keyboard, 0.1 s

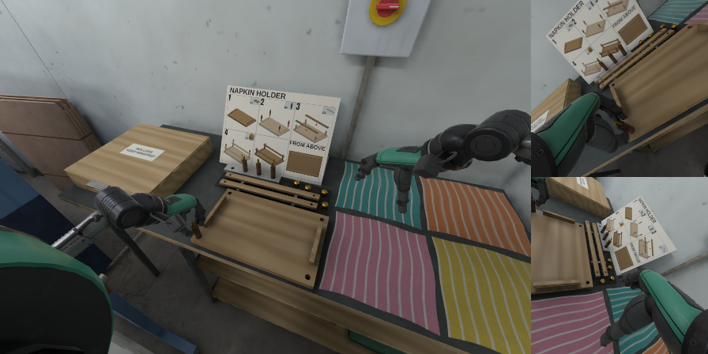R 249 357 337, 1 100 0, -47 0 88, 96, tips 15 -12 123, 21 106 124, 4 106 125, -13 107 122, -28 104 102. L -206 477 332, 3 100 0, -38 1 -93, 22, tips 15 -29 124, 24 -66 126, 7 -66 126, -10 -40 66, -21 -39 59. Base. Head 22 38. Camera 548, -2 67 74, 100 3 0

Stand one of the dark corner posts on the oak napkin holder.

L> r4
